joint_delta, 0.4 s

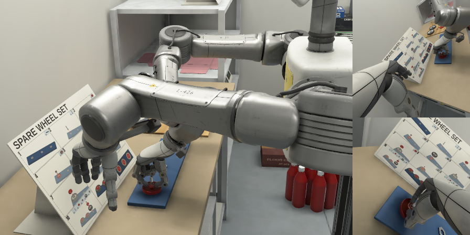R joints 96 15 -89 102 -125 86 -69, 494 125 31, 3 -2 -100, 100 0 3, 7, tips 17 34 122, 18 67 123, 7 48 69, -11 46 61. L joints 54 112 -48 120 124 -51 -23, 501 443 231, 0 0 -100, -71 70 0, 104, tips 9 10 133, 25 -112 135, 6 -113 135, -11 -113 131. Torso joints 654. Base. Camera 190 1121 708, 20 -89 -41, -98 -20 -4

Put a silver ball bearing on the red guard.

R500499501499502503503502t500499500i500501500m500500500r500500501 B500500500
